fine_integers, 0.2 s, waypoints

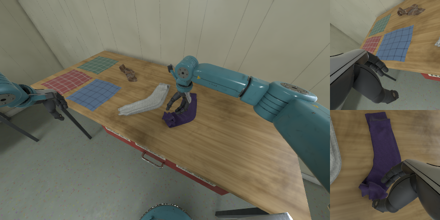R 549 -80 886, -12 59 -80, 17 -78 -60, 45, tips 15 17 124, 21 77 126, 4 77 125. L 516 380 952, 0 0 -100, -95 -30 1, 50, tips 15 -14 124, 21 -79 125, 4 -79 125. Base. Head -5 48. Camera 165 -7 1314, 67 -6 -74, -9 -100 0
54879,-7981,88566,-24878,-2711,825,4472,1469,1713,12435,2114,7701,12552,425,7669,12540,51553,38000,95235,25284,-18556,-25,4991,1475,-1433,12437,2107,-7914,12522,395,-7933,12534,0,0,0,-865,8388

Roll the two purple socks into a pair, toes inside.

54627,-6352,90299,-25574,-2995,867,5265,1469,1113,12435,2114,8301,12551,425,8269,12540,51535,37957,95249,25282,-18557,-21,5014,1487,-1404,12437,2101,-7900,12525,400,-7885,12530,7,22,-1,-862,8388
